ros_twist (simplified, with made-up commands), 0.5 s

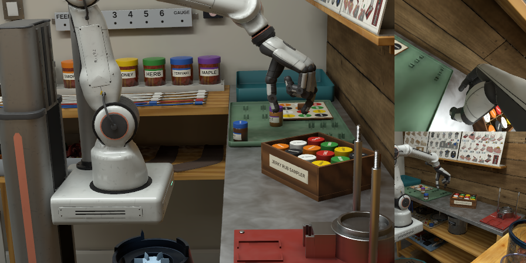R 526 47 121, -6 0 -100, 99 -10 -6, 35, tips 22 26 177, 22 103 178, 9 62 105, -14 57 94, -31 56 85. Base. Camera 410 -1591 509, -8 96 -26, 100 7 -4

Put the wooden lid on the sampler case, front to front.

twist: {linear: {x: 0.037, y: 0.225, z: -0.004}, angular: {x: 0.00, y: -0.03, z: 0.06}}
gripper: {position: 0.016}
thumb: {thumb_x: 0.001, thumb_y: 0.029, thumb_z: -0.005}
index: {index_x: 0.003, index_y: -0.031, index_z: -0.005}
middle: {middle_x: 0.001, middle_y: -0.001, middle_z: -0.005}
ring: {ring_x: 0.000, ring_y: 0.001, ring_z: -0.006}
little: {little_x: 0.001, little_y: 0.000, little_z: -0.007}
cmd_vel: {linear: {x: 0.000, y: 0.000}, angular: {z: 0.000}}
